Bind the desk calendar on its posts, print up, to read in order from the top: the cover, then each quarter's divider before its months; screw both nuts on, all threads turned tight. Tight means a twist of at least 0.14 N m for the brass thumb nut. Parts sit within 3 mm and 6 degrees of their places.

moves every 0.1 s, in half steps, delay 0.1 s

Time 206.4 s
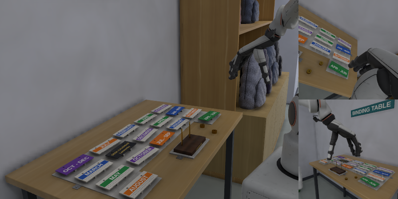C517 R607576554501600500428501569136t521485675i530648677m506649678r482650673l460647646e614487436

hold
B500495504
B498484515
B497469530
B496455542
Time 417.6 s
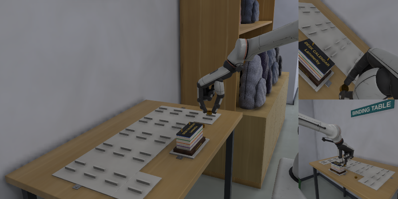C517 R558605539500600500405500530006t521546677i522585678m509562598r486557586l470557578e647514451

R411494446
R420508452m500500496r500501496l500501497
R434514461m500500496l500501497
R458520474
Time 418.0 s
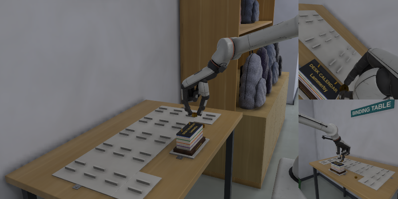C517 R540604527501600501405501530006t521546677i522585678m509563594r486559582l470558575e649514455

R482518488m500501496r499502498l500501498
R494512497
hold
hold
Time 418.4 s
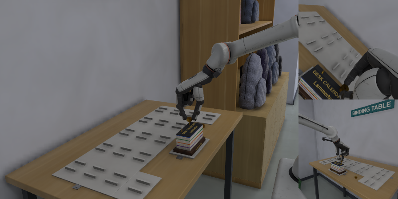C517 R536607525500600500405500530007t521546677i522585678m509564589r486560580l469559572e647513458

hold
hold
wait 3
R502500502
R503502505
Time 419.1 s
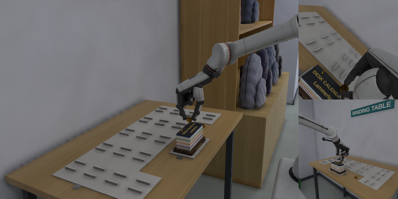C517 R536607525500600500405500530007t521546677i522585678m509564589r486560580l469559572e647513458

R501504504
R502508502
R502508500
R502508498
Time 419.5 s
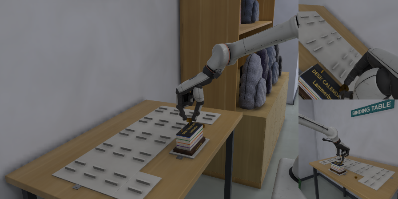C517 R536608525500600500405500530007t521546677i522585678m509564589r486560580l469559572e646513458

R500508498
hold
hold
hold
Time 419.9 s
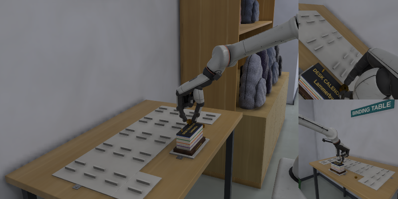C517 R536609525500600500405500530007t521546677i522585679m509564589r486561580l469559572e646513458

hold
hold
hold
Rt501508497r500501499
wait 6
Rt501504499i501496499
R502502500t500499500i500499500
R502504500i500501500
R502506500t500498500i500502500
R502506500498500500500t500498500i500502500
R502504498t500497500i499503500
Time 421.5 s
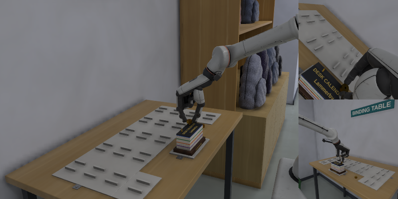C517 R536610525500600500405500530009t521545676i522587679m509564589r486561579l469559572e646513458

Rt500492500i499510499m500499506r500498505l501498504
Rt500492500i499510499l500498504
R500500500m500498511r500497510l501497508
Rt500498500i500502500m500500506l500499505
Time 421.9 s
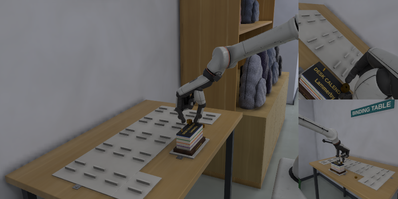C517 R536611525500600500405500530020t521538676i521595678m509563594r486559583l469558575e646513459

Rt500505500i500497500m499500510r500499509l501498508
Rt500506500i500495500l501499505
hold
Rt500504500i500495500
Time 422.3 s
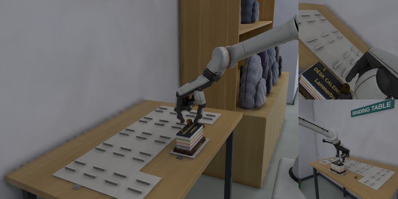C517 R536611525500600500405500530018t521539676i522596678m509562604r486557593l470555584e646513459

Rt500504500i500495500
Ri500495500
Rt500503500i500495500
Rt500503500i500495500
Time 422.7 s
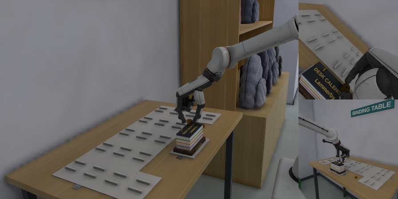C517 R536611525500600500405500530011t521544676i522590678m509562606r486557594l470555584e646513459

Rt500504500i500495500
Rt500499500i500497500
Rt500503499i500496499m500500499r500500499
Rt501506498i501493497m500499495r500500496l500501497
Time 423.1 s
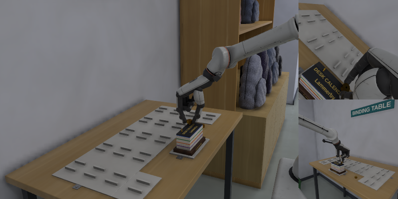C517 R536611525500600500405500530008t521545677i522587679m509562606r486557594l470555584e646513459

Rt501507498l501501496
Rt500508498i501492498m500500495r500500496
Rm500500495r500500496l501501496
R502498500r500500496
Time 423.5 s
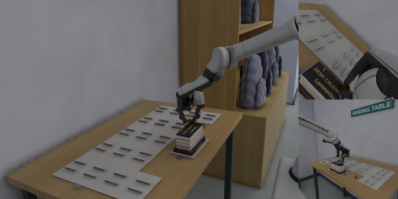C517 R536611525500600500405500530006t521547676i522586678m509562600r486557590l470556581e646513459

Rm500500496r500500496l501501497
Rm500500496r500501496l500501497
hold
Rm500500496r500501496l500501497
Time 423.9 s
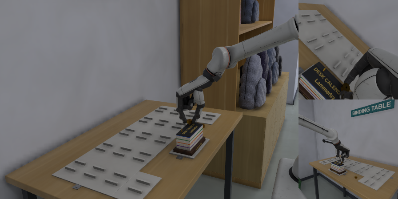C517 R536611525500600500405500530006t521547676i522586678m509562595r486558585l470558576e646513459

Rm500500496r499501496l500501497
hold
Rm500501497r499502498l500501498
hold
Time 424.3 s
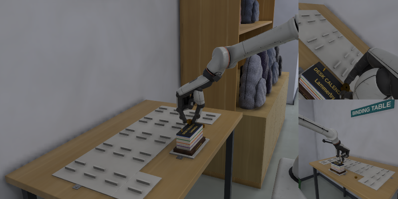C517 R536611525500600500405500530006t521547676i522586678m509563591r486559580l469559573e646513459

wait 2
Rt501503499i501497499m500500502r500499502l500500501
Rt500496500i500504500m500499503r500499503l500499502
Rt498495500i502505500m500499504r500499504l501499503
Rt492497500i507502500m500500504l501499503
Rt486503500i513498500m500500504r500500503l501500503
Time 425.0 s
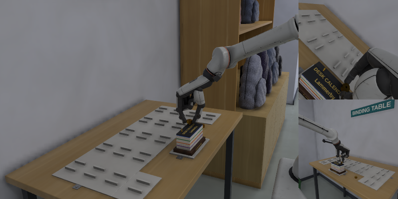C517 R536611525500600500405500530010t521544676i523588678m509563593r486559583l469558574e646513459

Rt484508500i514493500
Rt489509500i510492500m500500502r500499502l501500502
Rt498509499i503492499m500500502r500499502
Rt505509499i497491498
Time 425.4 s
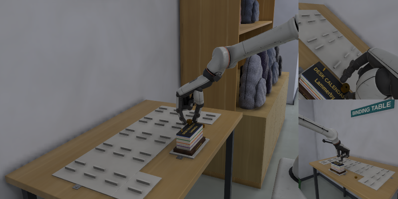C517 R536611525500600500405500530003t504549676i538584679m509563597r486559586l469558577e646513459

Rt508509499i495490498
Rt507505500i495494499m500500501r500500501l500500501
Rt507504500
Rt508503500i495496498r500500501
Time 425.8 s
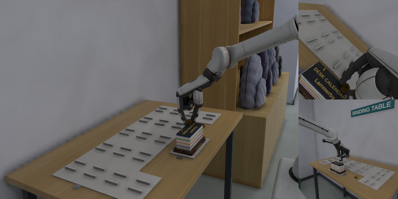C517 R536611525500600500405500530000t507554676i536579679m509563598r486558587l469558578e646513459

Rt510503499i495496498m500500501
Rt511503498i494496497
Rt512504498i494495497
Rt511506498i493494497r500500501
